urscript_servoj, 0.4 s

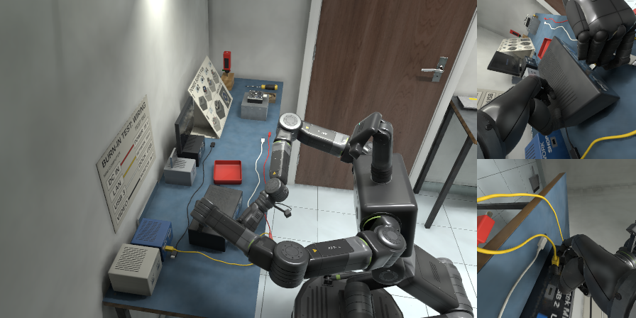R joints 113 16 -108 108 36 -46 21, 545 90 36, 71 -5 -70, 7 100 0, 4, tips 21 33 107, 20 58 109, 6 45 62, -10 43 55, -23 42 51. L joints 114 31 -102 66 131 -58 -79, 661 114 83, 34 -5 -94, 11 99 -1, 11, tips 17 -28 106, 17 -66 108, 6 -44 74, -10 -40 66, -22 -39 59. Torso joints 152. Base. Camera 415 1005 1112, 11 -78 -62, -99 -15 2
servoj([1.9640, 0.2813, -1.8770, 1.8885, 0.6324, -0.7958, 0.3640]) # right
rq_move(246) # right
set_thumb([0.021, 0.033, 0.107]) # right
set_index([0.020, 0.058, 0.109]) # right
set_middle([0.006, 0.045, 0.062]) # right
set_ring([-0.010, 0.043, 0.055]) # right
set_little([-0.023, 0.042, 0.051]) # right
servoj([1.9863, 0.5432, -1.7767, 1.1487, 2.2864, -1.0043, -1.3736]) # left
rq_move(225) # left
set_thumb([0.017, -0.028, 0.106]) # left
set_index([0.017, -0.066, 0.108]) # left
set_middle([0.006, -0.044, 0.074]) # left
set_ring([-0.010, -0.040, 0.066]) # left
set_little([-0.022, -0.039, 0.059]) # left
set_torso([0.152])
set_base([0.000, 0.000, 0.0000])

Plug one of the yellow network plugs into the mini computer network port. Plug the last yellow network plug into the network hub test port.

servoj([1.9687, 0.2870, -1.8786, 1.8817, 0.6415, -0.7844, 0.3539]) # right
rq_move(255) # right
set_thumb([0.021, 0.045, 0.100]) # right
set_index([0.020, 0.047, 0.103]) # right
set_middle([0.006, 0.045, 0.063]) # right
set_ring([-0.010, 0.044, 0.055]) # right
set_little([-0.022, 0.042, 0.051]) # right
servoj([1.9806, 0.5404, -1.7828, 1.1479, 2.2799, -1.0001, -1.3758]) # left
rq_move(218) # left
set_thumb([0.017, -0.028, 0.107]) # left
set_index([0.016, -0.070, 0.111]) # left
set_middle([0.006, -0.044, 0.073]) # left
set_ring([-0.010, -0.040, 0.065]) # left
set_little([-0.021, -0.039, 0.059]) # left
set_base([0.000, 0.000, -0.0002])
